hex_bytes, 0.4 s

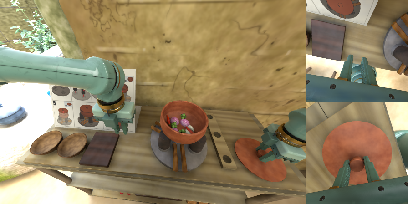R 429 431 182, 0 100 1, -34 1 -94, 31. L -112 328 222, 0 100 0, 100 0 -10, 19. Base. Head 5 41. Camera 1281, 0 66 75, 100 0 0

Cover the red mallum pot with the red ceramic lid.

7EB7FE7B4800800800FFD800800800800800800D2B800800800800800
